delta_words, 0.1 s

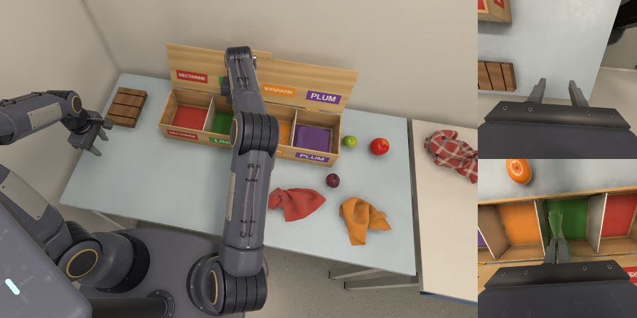R 0 837 607, 0 100 0, -98 0 19, 4. L -447 821 441, 0 100 0, -20 0 -98, 46. Base. Camera 1003, 0 90 43, 100 0 0

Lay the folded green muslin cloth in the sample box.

R right 9 down 18 near 1 tipaway 0 open 2 L right 0
